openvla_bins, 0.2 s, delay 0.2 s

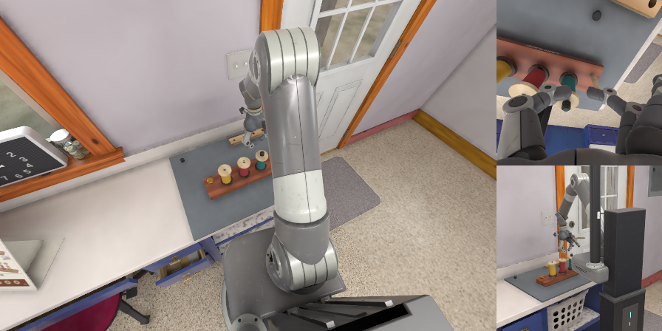R 48 -113 935, 12 61 78, 77 -55 32, 25, tips 0 -25 157, 30 125 156, 0 23 160, -30 124 157. Base. Head -15 56. Camera 1661, 0 -56 -83

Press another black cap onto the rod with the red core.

120 121 166 134 138 147 40 128 128 128 128 128 128 128 128 128 128 128 128 128 128 128 128 128
